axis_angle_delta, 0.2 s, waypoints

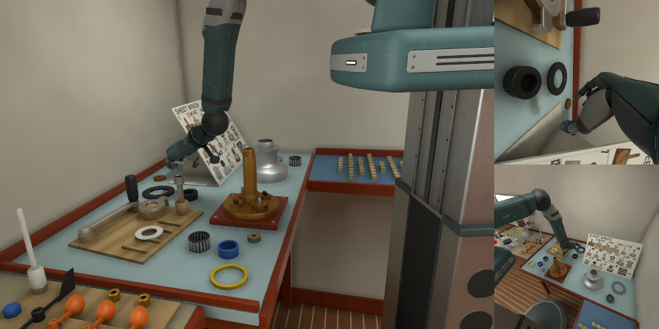R 530 -388 88, 6 -69 -72, 100 8 0, 38, tips 15 11 124, 15 83 126, 7 43 74. Base. Camera 323 646 408, 0 -95 -30, -100 1 -4

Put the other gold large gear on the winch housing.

position: 0.0 0.0 -1.8; rotation: 0.39 0.25 0.89 1.0; gripper: 3.8; thumb: 0.0 0.0 0.0; index: 0.0 0.0 0.0; middle: 0.0 0.0 0.0
base: 0.0 0.0 0.0
